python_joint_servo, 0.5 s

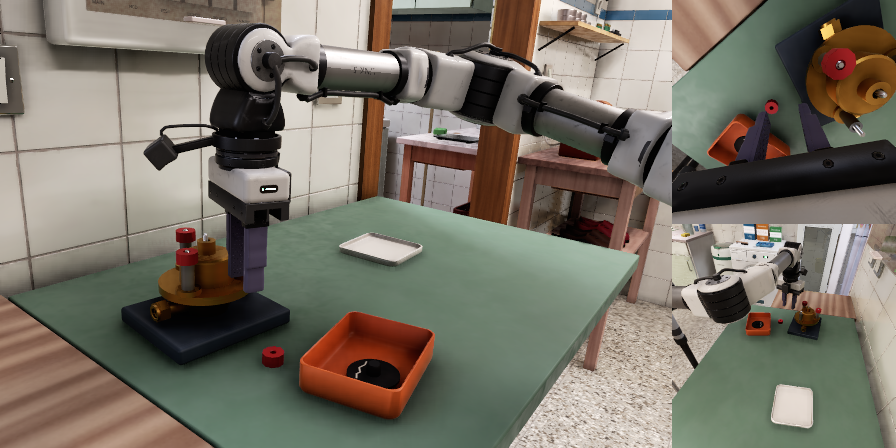R joints 24 102 -86 99 -78 92 11, 696 231 961, 0 1 -100, 91 -42 0, 36. Torso joints 608. Base. Camera 322 626 1183, 53 -80 -29, -83 -56 5
arm.servo_j([0.419, 1.778, -1.502, 1.736, -1.356, 1.598, 0.187])
arm.gripper.move(0.036)
torso.move(0.608)
base.move(0.000, 0.000, 0.000)

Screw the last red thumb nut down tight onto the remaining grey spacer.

arm.servo_j([0.466, 1.697, -1.556, 1.886, -1.438, 1.542, -0.106])
